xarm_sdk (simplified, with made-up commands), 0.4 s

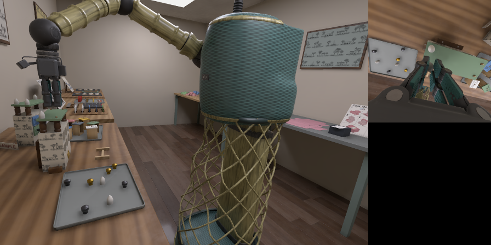R 828 -30 268, 0 -1 -100, -4 -100 1, 13. Base. Camera 719 800 394, -45 -86 -25, -89 45 6
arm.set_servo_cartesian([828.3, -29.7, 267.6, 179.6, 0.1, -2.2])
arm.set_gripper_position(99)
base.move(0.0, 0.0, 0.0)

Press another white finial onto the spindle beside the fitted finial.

arm.set_servo_cartesian([828.5, -30.9, 265.0, 179.5, 0.1, -2.1])
arm.set_gripper_position(0)
